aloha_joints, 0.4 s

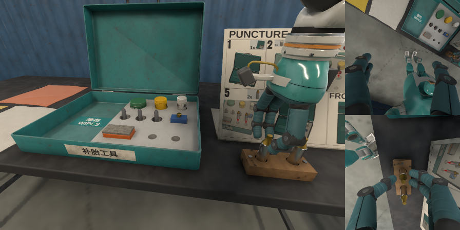R joints 84 81 -89 128 84 -69 91, 350 -267 75, 3 0 -100, 91 -42 3, 25, tips 0 -21 145, 12 22 146, -12 21 146. L joints 130 60 -86 64 -61 115 -53, 474 233 484, 0 0 -100, 0 -100 0, 126, tips 0 75 145, 12 -74 147, -12 -74 147. Torso joints 484. Base. Head -17 29. Camera 195 -27 248, 84 -26 -48, -30 -96 0
[2.276, 1.040, -1.503, 1.114, -1.067, 2.003, -0.933, 1.00, 0.000, 0.075, 0.145, 0.012, -0.074, 0.147, -0.012, -0.074, 0.147, 1.467, 1.414, -1.556, 2.234, 1.468, -1.202, 1.582, 0.20, 0.000, -0.021, 0.145, 0.012, 0.022, 0.146, -0.012, 0.021, 0.146, 0.484, 0.000, 0.000, 0.000, -0.301, 0.499]

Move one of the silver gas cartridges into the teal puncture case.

[2.276, 1.040, -1.503, 1.114, -1.067, 2.003, -0.932, 1.00, 0.000, 0.075, 0.145, 0.012, -0.074, 0.147, -0.012, -0.074, 0.147, 1.437, 1.394, -1.567, 2.227, 1.422, -1.181, 1.601, 0.22, 0.000, -0.023, 0.145, 0.012, 0.022, 0.147, -0.012, 0.022, 0.147, 0.484, 0.000, 0.000, 0.000, -0.300, 0.499]
